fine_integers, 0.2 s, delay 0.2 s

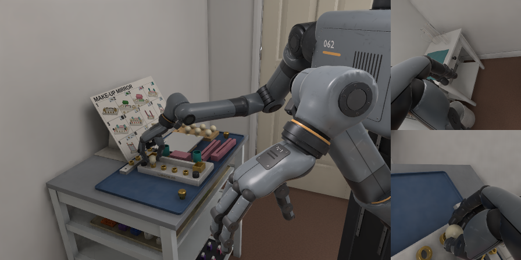R 535 -431 850, 1 0 -100, 98 -22 1, 20, tips 17 30 123, 25 66 125, 6 67 124, -14 43 56. L 453 203 1042, 0 0 -100, -100 0 0, 96, tips 17 13 122, 29 -106 123, 6 -107 125, -18 -107 121. Camera 627 522 1346, -24 -89 -38, -96 28 -4
53543,-43147,84997,24417,19616,99,1976,1713,2997,12321,2523,6594,12482,560,6651,12428,-1354,4261,5621,45257,20331,104235,-22214,22210,5,9600,1692,1267,12195,2906,-10601,12348,560,-10693,12458,-1799,-10701,12100

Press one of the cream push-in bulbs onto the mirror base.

53561,-43158,84348,24416,19619,105,456,2135,6020,11063,2421,4920,11920,560,5162,11824,-1333,4190,5676,45264,20327,104229,-22224,22202,6,9600,1692,1267,12195,2906,-10601,12348,560,-10693,12458,-1799,-10701,12100
